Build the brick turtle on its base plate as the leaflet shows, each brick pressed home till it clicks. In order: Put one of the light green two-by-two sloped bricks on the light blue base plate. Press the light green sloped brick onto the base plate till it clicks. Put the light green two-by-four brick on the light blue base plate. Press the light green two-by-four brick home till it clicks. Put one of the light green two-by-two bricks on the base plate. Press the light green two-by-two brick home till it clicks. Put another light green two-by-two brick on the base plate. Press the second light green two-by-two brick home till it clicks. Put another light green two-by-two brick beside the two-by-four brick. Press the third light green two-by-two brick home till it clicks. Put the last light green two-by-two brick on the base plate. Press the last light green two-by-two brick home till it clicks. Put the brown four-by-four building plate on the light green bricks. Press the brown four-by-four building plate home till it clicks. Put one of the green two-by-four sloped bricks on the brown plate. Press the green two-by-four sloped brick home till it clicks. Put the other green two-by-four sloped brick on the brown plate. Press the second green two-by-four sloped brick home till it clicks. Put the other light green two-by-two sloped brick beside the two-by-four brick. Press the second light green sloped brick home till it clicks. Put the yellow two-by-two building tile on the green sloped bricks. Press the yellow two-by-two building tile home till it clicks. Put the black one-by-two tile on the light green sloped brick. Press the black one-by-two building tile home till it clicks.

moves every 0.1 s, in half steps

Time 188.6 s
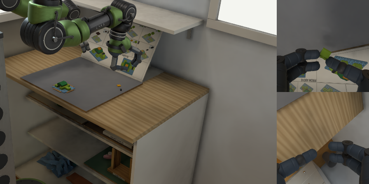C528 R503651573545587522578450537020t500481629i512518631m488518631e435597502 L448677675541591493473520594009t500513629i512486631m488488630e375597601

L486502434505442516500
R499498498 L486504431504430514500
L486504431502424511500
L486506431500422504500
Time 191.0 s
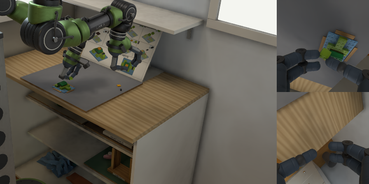C528 R503651573545587522578450537020t500481629i512518631m488518631e435597502 L436686614483595527453517413008t500513629i512486631m488489630e377598590

L488518442515458521500
L491522459510474513500
L493524476
R497498499 L497520490
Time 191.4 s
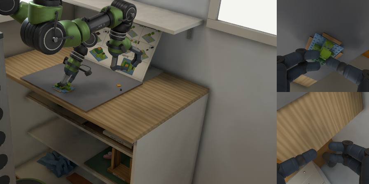C528 R503651573545587522578450537020t500481629i512518631m488518631e435597502 L434690607469590530468519407008t500513629i512486631m488489630e381597590

hold
hold
hold
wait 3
L497502499500496500500
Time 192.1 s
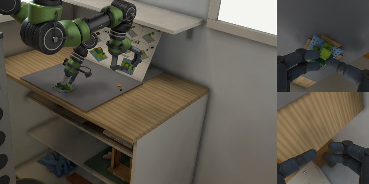C528 R503650573545587522578450537020t500481629i512518631m488518631e435597502 L434691607469591529468519407008t500513629i512486631m488489630e382597590

L497506499500494500500
L497508499500492500500
L497510499
hold
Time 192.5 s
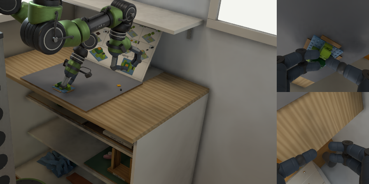C528 R503650573545587522578450537020t500481629i512518631m488518631e435597502 L434692607468590528471519406008t500513629i512486631m488489630e383596590

L499504498
hold
hold
hold
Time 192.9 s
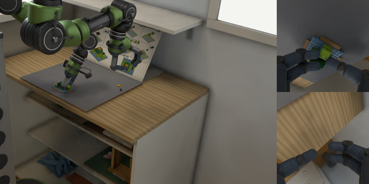C528 R503650573545587522578450537020t500481629i512518631m488518631e435597502 L434693607468591528472519406008t500513629i512486631m488489630e383596590

L499500498500498500500
L499500498500496500500
hold
L499500498500496500500
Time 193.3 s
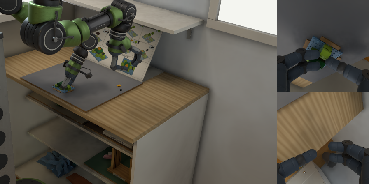C528 R503650573545587522578450537020t500481629i512518631m488518631e435597502 L434693606468591528473519406008t500513629i512486631m488489630e384596591

hold
hold
hold
L499498498t500499500i500502499
Li500501500
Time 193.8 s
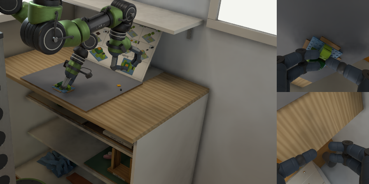C528 R503650573545587522578450537020t500481629i512518631m488518631e435597502 L434693606467590527474519405008t500513629i512486631m488489630e384596591

Lt500501500i500499500m500499500
Lt500502500i500498500m500497500
L497498499t500504500i500497500m500496500
L497496499t500505500i500495500m500495500
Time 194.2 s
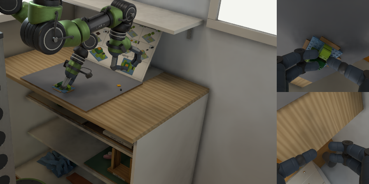C528 R503650573545587522578450537020t500481629i512518631m488518631e435597502 L434693606467591527474519405013t500515629i512484631m488487630e384596591

L497488499t500505500m500494501
L498480501500502500500
L505474504495508496500t500502500
L511472510490516492500m500498500
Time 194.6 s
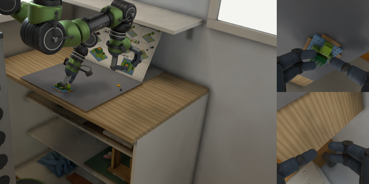C528 R503650573545587522578450537020t500481629i512518631m488518631e435597502 L434690607469591527473518406022t500520629i512480631m488481630e382597590

L519474516483526487500
L528476523476536484500
L535480528472542482500
L539484530469546479500
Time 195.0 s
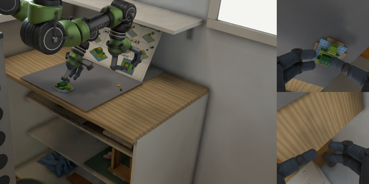C528 R503650573545587522578450537020t500481629i512518631m488518631e435597502 L439686610481596520457510410023t500521629i512480631m488480630e381597591

L538488528469546479500
L534492526470546481500
L525494518477534486500
hold
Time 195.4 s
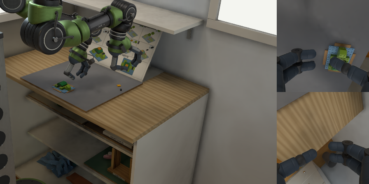C528 R503650573545587522578450537020t500481629i512518631m488518631e435597502 L445685613493599508439502421023t500521629i512480631m488480630e385596594

hold
L501498502
hold
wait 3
Lt500508500i500492499m500492500
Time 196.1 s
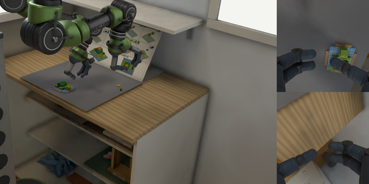C528 R503650573545587522578450537020t500481629i512518631m488518631e435597502 L445685614494600507437502422023t500521629i512480631m488480630e386595595

L497500499502498499500t500517506i500483505m500483506
Lt500524516i500480515m500480515
hold
L499504498
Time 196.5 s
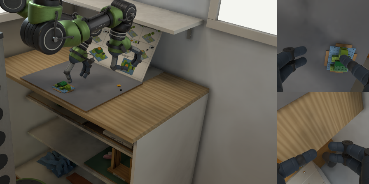C528 R503650573545587522578450537020t500481629i512518631m488518631e435597502 L445685614495600507438502422067t500544643i512460644m488460643e385596595

L499508498i500495503m500495503
L499514498
L497518499
L497522499
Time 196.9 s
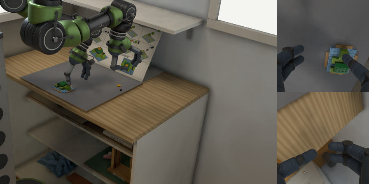C528 R503650573545587522578450537020t500481629i512518631m488518631e435597502 L445687614495600507438502422074t500546645i512455647m488455646e386595595

L497526499
L497530499500500500500
L496534500t500499501
Lt500499501
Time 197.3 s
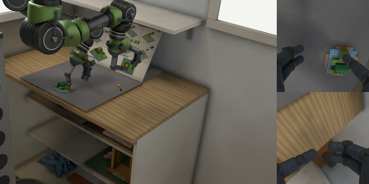C528 R503650572545587522578450537020t500481629i512518631m488518631e435597502 L446688614493600505438499422075t500547644i512455647m488455646e389594597

L495532499
Lt500498502
L493526497
L493518497t500497503
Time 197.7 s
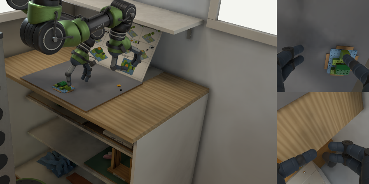C528 R503651572545587522578450537020t500481629i512518631m488518631e435597502 L446689614491600503437497422075t500548644i512455647m488455646e391593598

L493508497
L493498497
L493488497t500497502
L492480495
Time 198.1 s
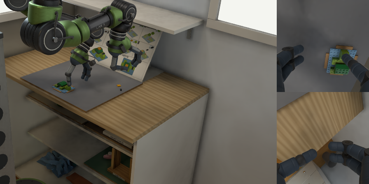C528 R503651573545587522578450537020t500481629i512518631m488518631e435597502 L446688614492600504438498422074t500547646i512455647m488455646e389594596

L491472494t500497501
L488466488t500500499
L485468483
L486476485t500502498
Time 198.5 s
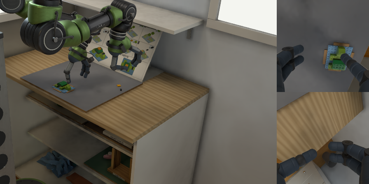C528 R503650573545587522578450537020t500481629i512518631m488518631e435597502 L444683613494600507438502422072t500545646i512455647m488455646e383596594

Lt500502499
hold
hold
L499500498
hold
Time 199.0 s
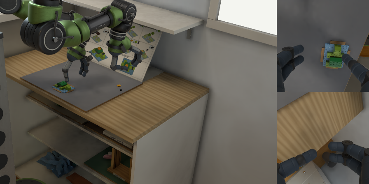C528 R503650573545587522578450537020t500481629i512518631m488518631e435597502 L443682612494600507438502422074t500546645i512455647m488455646e381597593

hold
hold
R495506515506510506500 L495490503503500486500
R492516533514520515500 L491482505508502472500
R487530552523534526500 L481474511515506451500
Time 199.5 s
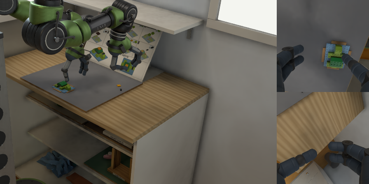C528 R503652575543588523582452531020t500481629i512518631m488518631e436598503 L443681612502600509438508422074t500546645i512455647m488455646e378597592

R483538561531546532500 L474470516521510438500
R482544567536554537500 L466468525529514429500
R480548568540558539500 L460466531535516427500
R482550567542560538500 L452464541545520431500
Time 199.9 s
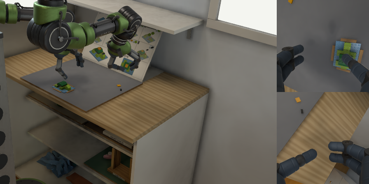C528 R500659586533590528594466499020t500481629i512518631m488518631e439598507 L439676616538590521442541430074t500546645i512455647m488455646e355599582

R482552567539562537500 L443462553552522438500
R483554569536564537500 L429456568562526456500
R482556571530566538500 L419452582568526477500
R482558571523570538500 L412452591568524508500
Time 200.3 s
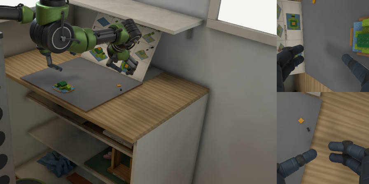C528 R498666595527590534593485466020t500481629i512518631m488518631e441599509 L431670625560571537447570451074t500546645i512455647m488455646e337594570

R482558574516570537500 L411454593561520535500
R482560574504572537500 L416458593547516558500
R482560574495570538500 L421462590535512573500
R483558573485570537500 L430466585519508582500
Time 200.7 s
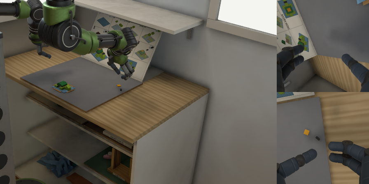C528 R495677608520594527571505430020t500481629i512518631m488518631e446599514 L416663641546573551425562479074t500546645i512455647m488455646e335593566

R482558571477568535500 L435470579507506582500
R483558573470566535500 L449476563497502572500
R484558570464562533500 L462482546490498557500
R485556565467550527500 L476490526491496538500
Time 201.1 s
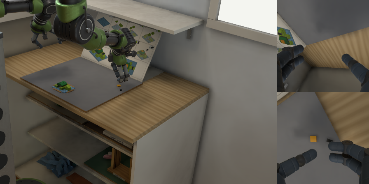C528 R493685617510599509546504411020t500481629i512518631m488518631e454598528 L409660650521584550408534482074t500546645i512455647m488455646e345597573

R487550552474536518500
R489534532485522509500 L493496504
R491518517
hold
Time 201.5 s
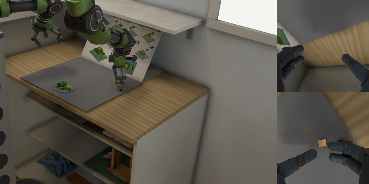C528 R491692624502600496531496405020t500481629i512518631m488518631e460595541 L407659652512587548405525479074t500546645i512455647m488455646e349598575

hold
R499500498500500500500
hold
hold
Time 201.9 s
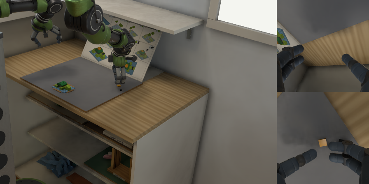C528 R491692624502600496530496405020t500481629i512518631m488518631e460594542 L407659652512587548405525479074t500546645i512455647m488455646e349598576

hold
R501512497
R501526497501502502500
R501532497
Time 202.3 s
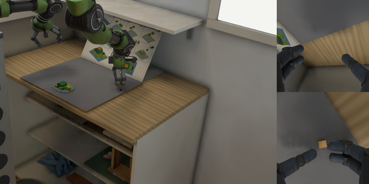C528 R491694624502600496530496405020t500481629i512518631m488518631e461594543 L407659652512587548405525479074t500546645i512455647m488455646e349598576

R501530497
R501518497500502500500
R501510497
hold
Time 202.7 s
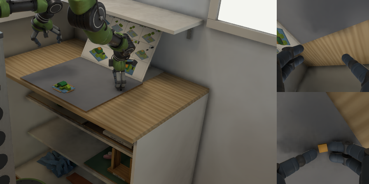C528 R491697624501600497529496404019t500482628i512518631m488518631e462593545 L407659652512587548405525479074t500546645i512455647m488455646e349598576

Rt500499501
hold
Rt500499502
Rt500503501i500496500m500496500
Rt500504501i500495500m500495500
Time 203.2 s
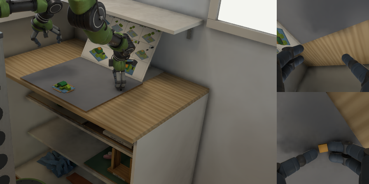C528 R491697624501600497529497404016t500483629i512516631m488516631e462593545 L407659652512587548405525479074t500546645i512455647m488455646e349598576

Rt500504501i500495500m500495500
Rt500504501i500495500m500495500
Rt500504501i500495500m500495500
Rt500504501i500495500m500495500
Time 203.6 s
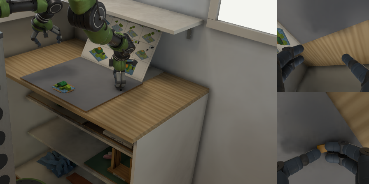C528 R491697624501600497529497404007t500488629i512512631m488511631e462593545 L407659652512587548405525479074t500546645i512455647m488455646e349598576

Rt500499501i500500499m500495500
Ri500500499m500495500
Rt500502499i500497498m500500499
Rt500504498i500495498m500500498
hold
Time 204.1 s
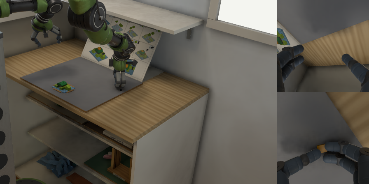C528 R491697624502600497529496404004t500488629i512512631m488506629e462593545 L407659652512587548405525479074t500546645i512455647m488455646e349598576

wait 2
R497494495
R497486495
R498478497
R496470498502498499500
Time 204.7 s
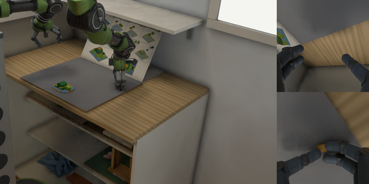C528 R491695624501600496529496404003t500489629i512512632m488506629e462593544 L407659652512587548405525479074t500546645i512455647m488455646e349598576

R474470492508496498500
R450472486516490495500
R416476476528482492500
R391478470538476489500
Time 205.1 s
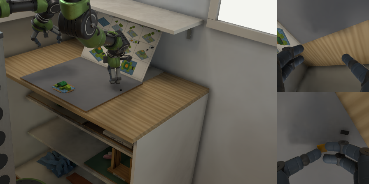C528 R483691622504600505535504406003t500489629i512512632m488506629e456596535 L407659652512587548405525479074t500546645i512455647m488455646e349598576

R373480464539470491500
R368480463535468493500
R367480466524466497500
R367482466510466501500
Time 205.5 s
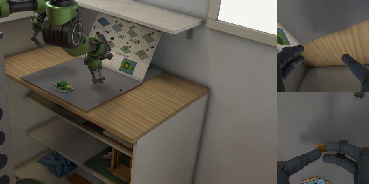C528 R463688618506597523550517415003t500489629i512512632m488506629e448599517 L407659652512587548405525479074t500546645i512455647m488455646e349598576

R366484469494466501500
R365486470478466502500
R365486470465466500500
R369488472460470499500
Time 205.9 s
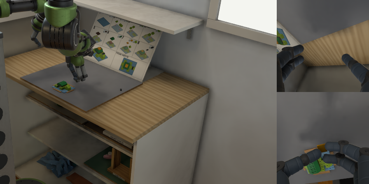C528 R445687614502599516563511423003t500489629i512512632m488506629e447599512 L407659652512587548405525479074t500546645i512455647m488455646e349598576

R384492474461476498500
R408500479470484497500
R442510486
R470518490
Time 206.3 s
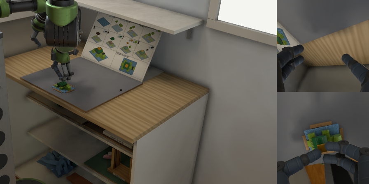C528 R429687610503600498571496430003t500489629i512512632m488506629e447599518 L407659652512587548405525479074t500546645i512455647m488455646e349598576

R488516496
hold
hold
hold
hold
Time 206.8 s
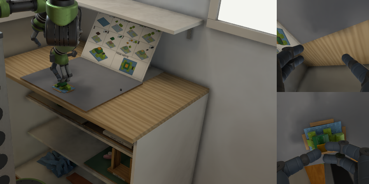C528 R428689610503600498571496430003t500489629i512512632m488506629e447599519 L407659652512587548405525479074t500546645i512455647m488455646e349598576

R501502502498504504500t500502500i500494497
R503506505496506505500
R503506505496508505500
R502506503
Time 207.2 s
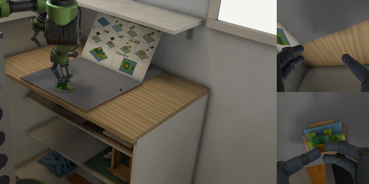C528 R428689610501600496570496429004t500488630i512511631m488506629e447599521 L407659652512587548405525479074t500546645i512455647m488455646e349598576

R503506501t500504498
R501508497
hold
hold
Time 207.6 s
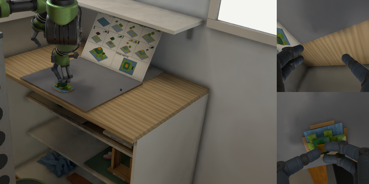C528 R428690611500600496569496428004t500488630i512511631m488506629e446599521 L407659652512587548405525479074t500546645i512455647m488455646e349598576

hold
hold
R501504495
hold
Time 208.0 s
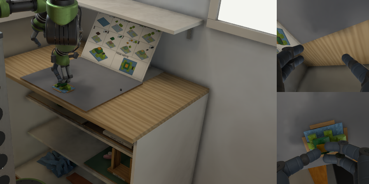C528 R428690611500600496569497428004t500488630i512511631m488506629e446599521 L407659652512587548405525479074t500546645i512455647m488455646e349598576

hold
hold
hold
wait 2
R503504493
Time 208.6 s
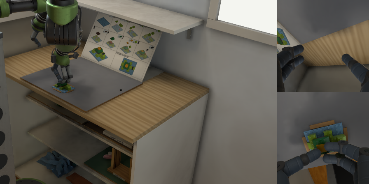C528 R428690610500600496569497428004t500488630i512511631m488506629e446599521 L407659652512587548405525479074t500546645i512455647m488455646e349598576

Rt500504498i500496499
hold
hold
R501502497
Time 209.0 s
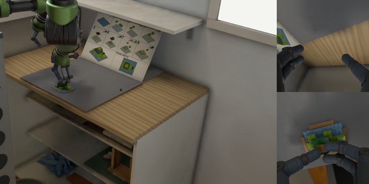C528 R429690610500600496569497428003t500488630i512511631m488506629e447599521 L407659652512587548405525479074t500546645i512455647m488455646e349598576

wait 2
Rt500502499i500498499
Rt500499500i500499500
Rt500498500i500502500m500502500
Rt500497500i500503500m500503500
Rt500496500i500505500m500505500
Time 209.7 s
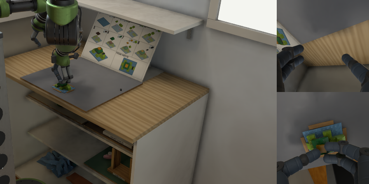C528 R429691610501600496569496428006t500487629i512512631m488508629e447599521 L407659652512587548405525479074t500546645i512455647m488455646e349598576

Rt500491501i500508500m500510501
Rt500491500i500506500m500509501
Rt500495500m500507501
Rt500499500
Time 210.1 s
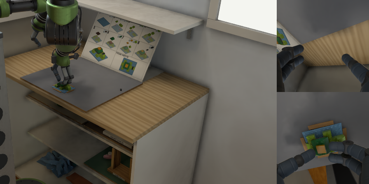C528 R429691610501600495569496428023t500478629i512519631m488517630e447599521 L407659652512587548405525479074t500546645i512455647m488455646e349598576

Rt500501500m500502501
hold
Rt500501500
R499498498
hold
R499494498
R501490497
R508482493502496499500
